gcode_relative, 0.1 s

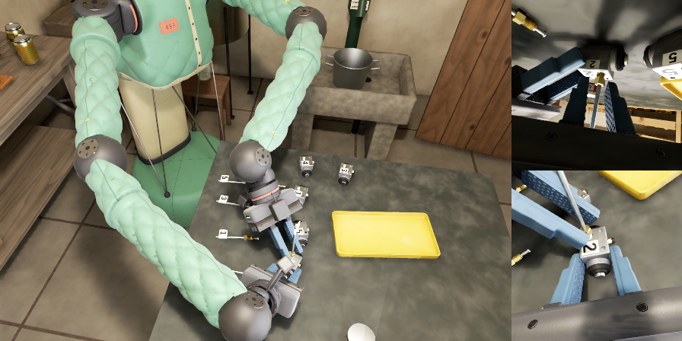R 988 -406 26, -21 81 -54, 97 25 0, 32. L 974 -379 57, 73 -16 -67, 21 98 0, 20. Camera 1232 -762 786, -47 50 -73, 72 69 0

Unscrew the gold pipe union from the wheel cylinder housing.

T1 G91 G1 X0.1 Y0.3 Z0.0 A0.0 B0.0 C0.0 S0.9
T2 G91 G1 X-0.2 Y0.8 Z-0.3 A-0.1 B-0.2 C-8.5 S20.0
